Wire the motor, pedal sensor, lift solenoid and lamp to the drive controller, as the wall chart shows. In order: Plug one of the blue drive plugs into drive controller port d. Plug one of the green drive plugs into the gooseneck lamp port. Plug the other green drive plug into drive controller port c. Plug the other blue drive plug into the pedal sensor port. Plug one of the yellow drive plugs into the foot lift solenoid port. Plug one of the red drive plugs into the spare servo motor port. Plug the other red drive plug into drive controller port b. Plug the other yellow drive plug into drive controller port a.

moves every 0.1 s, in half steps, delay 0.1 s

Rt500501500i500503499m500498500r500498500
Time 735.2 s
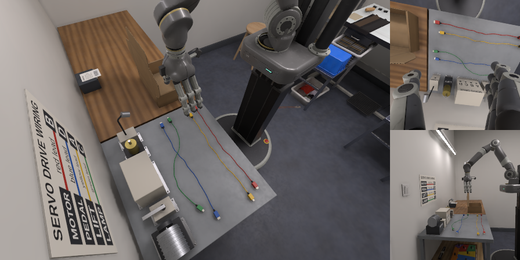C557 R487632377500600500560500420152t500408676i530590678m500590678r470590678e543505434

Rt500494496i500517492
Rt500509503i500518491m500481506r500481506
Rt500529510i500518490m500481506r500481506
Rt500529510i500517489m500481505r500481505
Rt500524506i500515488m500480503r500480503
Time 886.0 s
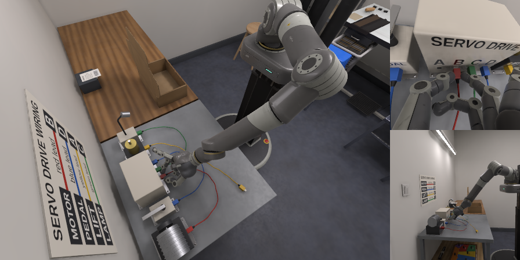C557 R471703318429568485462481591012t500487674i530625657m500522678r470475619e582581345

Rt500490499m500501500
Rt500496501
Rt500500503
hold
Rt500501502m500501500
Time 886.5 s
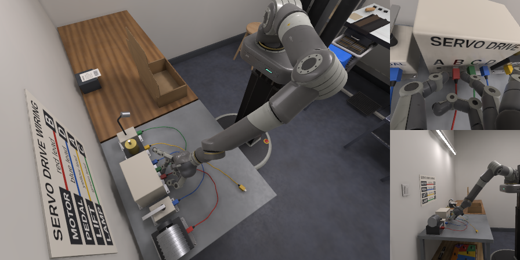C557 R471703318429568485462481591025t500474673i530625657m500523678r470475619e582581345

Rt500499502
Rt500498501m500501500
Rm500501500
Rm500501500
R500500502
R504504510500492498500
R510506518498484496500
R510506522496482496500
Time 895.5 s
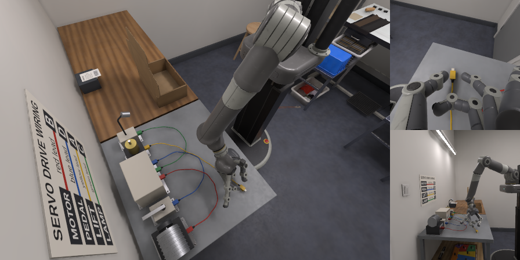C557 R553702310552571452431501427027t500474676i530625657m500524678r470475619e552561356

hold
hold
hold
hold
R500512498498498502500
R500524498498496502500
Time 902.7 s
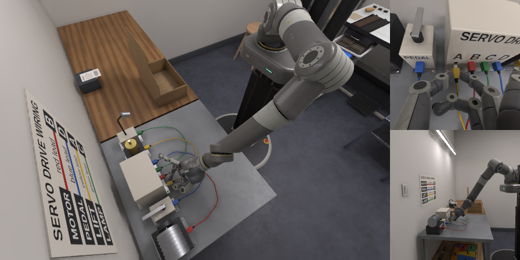C557 R479703311431569481460485590011t500486675i530625657m500520677r470475619e582576345

R500500500
hold
hold
R496500500502500500500
R494500500
R492500498502498502500
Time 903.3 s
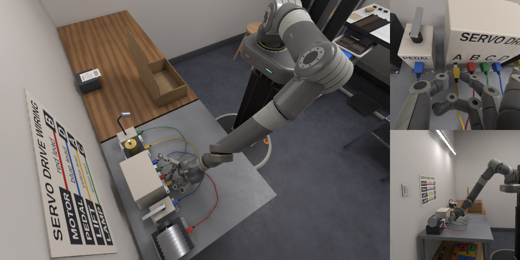C557 R479703311431569481460485590011t500486675i530625657m500520677r470475619e582576345

R492498496
R494500496502500502500
R494500496
R492500496
R490500496
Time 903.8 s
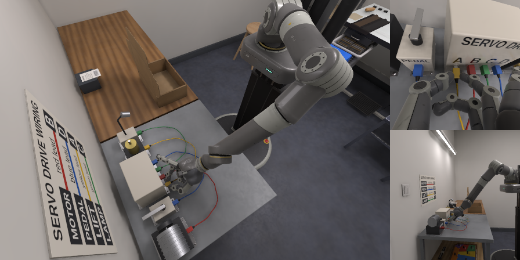C557 R477703310430569482460483590011t500486675i530625657m500520677r470475619e584579345

R488500494
R488500492
R488500494
hold
R496500500
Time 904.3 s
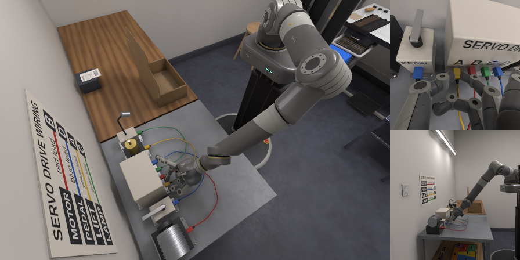C557 R476703309430569482460483590010t500488674i530625657m500522678r470475619e585581345

R498500502
R498500502
R498500502
hold
hold
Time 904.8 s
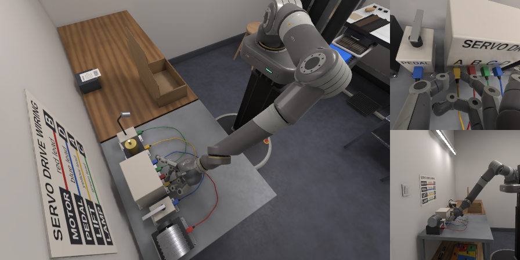C557 R476703309430569482460483590011t500488674i530625657m500522678r470475619e584580345

Rt500485500m500503500
Rt500488498m500505500
Rt500490496m500507500
Rt500490499m500504500
Rt500495502m500499500
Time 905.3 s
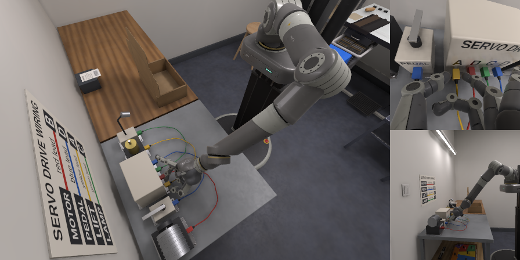C557 R476703309430569482460483590026t500477672i530625657m500527678r470475619e584580345

Rt500498504
hold
hold
hold
hold
R502506514500494498500
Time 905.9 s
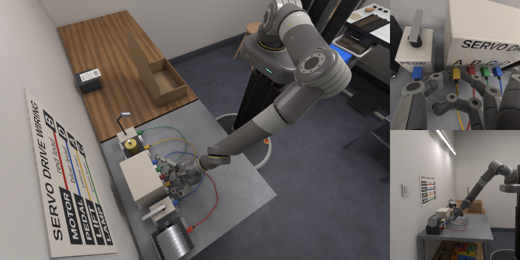C557 R476703309430569482460483590028t500473675i530625657m500525678r470475619e584580345

R510508520498488496500
R512506518498484496500
R514504512498484498500m500500501
R510502504498490498500
R504500502498496498500
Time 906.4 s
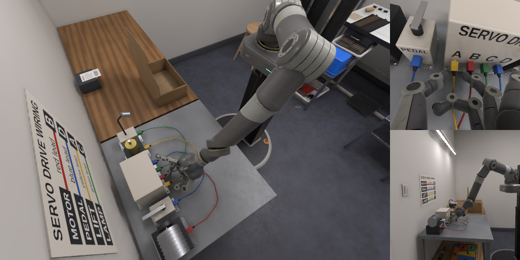C557 R479705313433570473450484585028t500474675i530625657m500525678r470475619e568570348

hold
hold
Rt500510501m500490500
R498500500m500491501
Rt500508500m500490500
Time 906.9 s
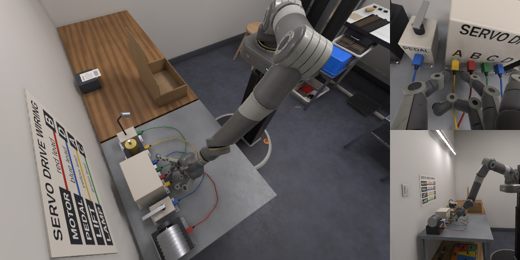C557 R479705313434570472449485585019t500478676i530625657m500520679r470475619e566568349

Rm500492499
hold
hold
hold
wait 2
R496498498
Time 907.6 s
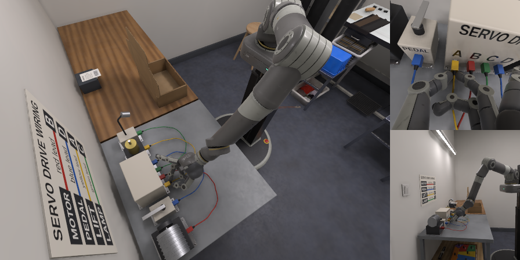C557 R479705313434570472449485585004t500483676i530625657m500511678r470475619e566568349

R492498494
R488498494
R486496492
R482496490t500501500
R480496486m500501501
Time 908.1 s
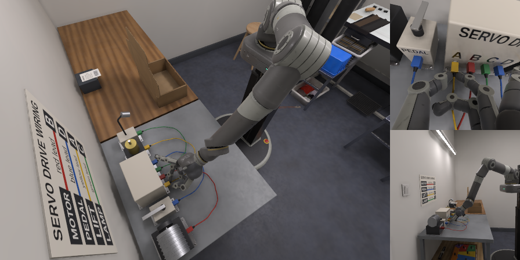C557 R478705313434570473449485585004t500483676i530625657m500510678r470475619e565569349

R478496486
R480498488
R480496488t500501501
R480498488
R482498488
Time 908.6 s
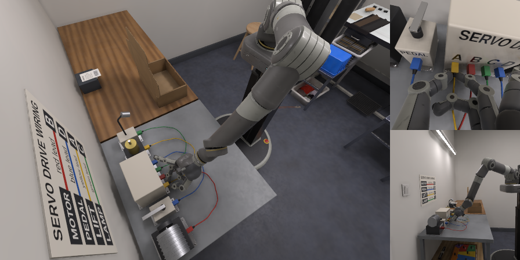C557 R477705312435571473449485585004t500484676i530625657m500511678r470475619e565569349

R484498490
R496496498
R508496506
R508498506t500500499m500498500
R506500502t500500498m500498499
Rt500500499
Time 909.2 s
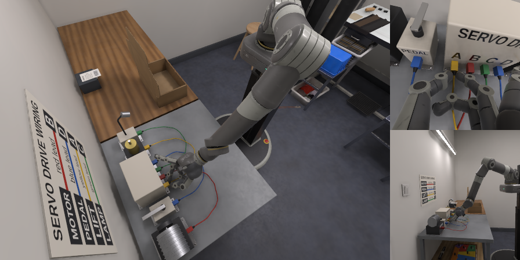C557 R478704313434570472449485585004t500483676i530625657m500511679r470475619e565568349

hold
hold
hold
hold
hold
R502500500
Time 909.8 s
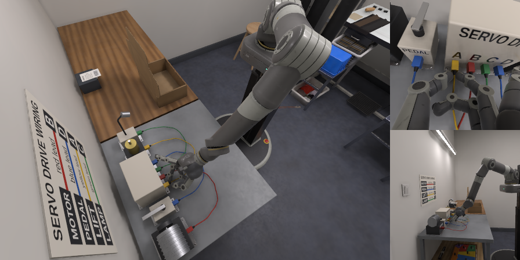C557 R478705313434570472449485585004t500483676i530625657m500511678r470475619e565568349

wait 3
Rt500490500m500509499
hold
Rm500510500
Rm500508501
hold
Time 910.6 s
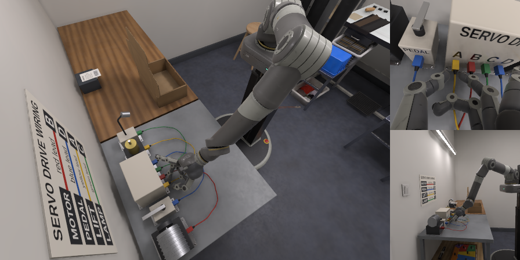C557 R478705313434570472449485585021t500475676i530625657m500519677r470475619e566568349

hold
hold
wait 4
R498500502
hold
hold
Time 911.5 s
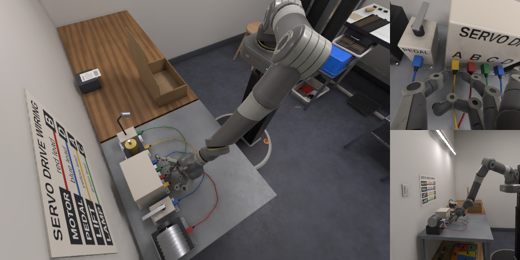C557 R478705313434570472449485585028t500473676i530625657m500524678r470475619e565568349

hold
R508486504
R518470510
R532452518
R544440528
R554434532
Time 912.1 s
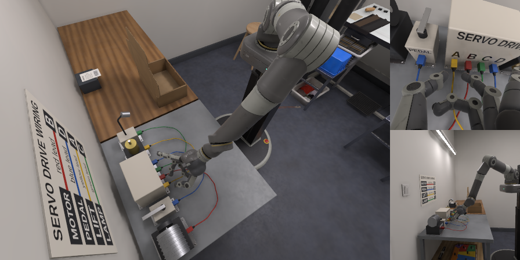C557 R482699315434570472449485585028t500473676i530625657m500524678r470475619e568561351

R558436536
R562438538
R560442538
R554452532
R544462526
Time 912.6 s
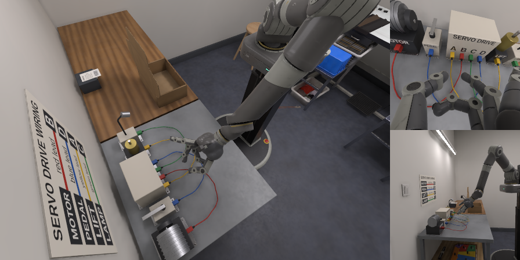C557 R498681325434570472449486585028t500473676i530625657m500524678r470475619e579541359

R530474518
R518484512
R508492506
hold
hold
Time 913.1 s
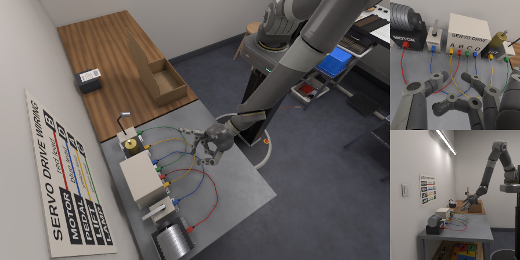C557 R506674330434570472449485585028t500473676i530625657m500524678r470475619e585534363

hold
hold
hold
hold
hold
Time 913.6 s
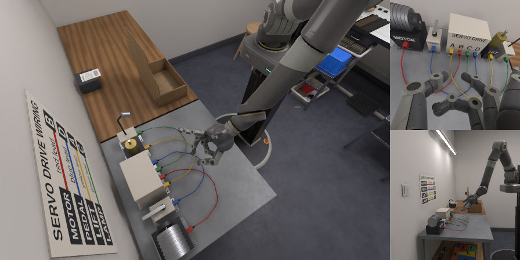C557 R506674330434570472449485585028t500473676i530625657m500524678r470475619e585534363

hold
hold
hold
hold
hold
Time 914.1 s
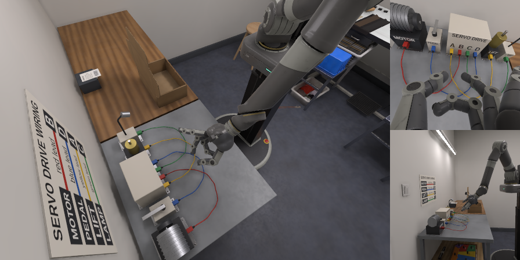C557 R506674330434570472449485585028t500473676i530625657m500524678r470475619e585534363

done
